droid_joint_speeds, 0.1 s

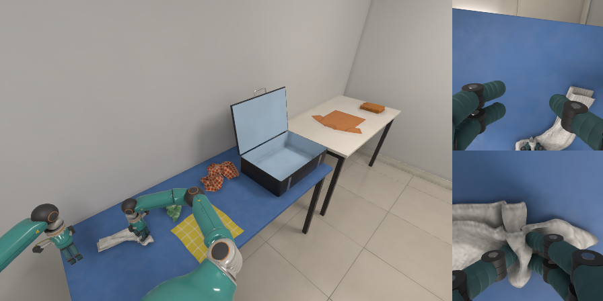R joints 110 45 -77 81 -90 86 34, 574 -79 20, 0 -1 -100, -89 -45 0, 5, tips 0 -17 146, 12 6 148, -12 5 148. L joints 136 67 -89 94 -68 91 58, 531 172 204, 1 -1 -100, 100 6 1, 40, tips 0 29 146, 12 -28 146, -12 -28 146. Torso joints 367. Base. Camera -232 22 1011, 63 -53 -56, -65 -76 -1

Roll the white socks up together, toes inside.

[0.00, 0.01, 0.00, 0.02, 0.00, 0.00, 0.01, 1.00, 0.000, 0.118, -0.075, 0.000, -0.098, -0.055, 0.000, -0.096, -0.061, 0.01, 0.00, 0.00, 0.01, 0.00, 0.00, 0.01, 0.68, 0.000, 0.000, 0.000, 0.000, 0.000, 0.000, 0.000, 0.000, 0.000, 0.000, 0.000, 0.000, 0.00]
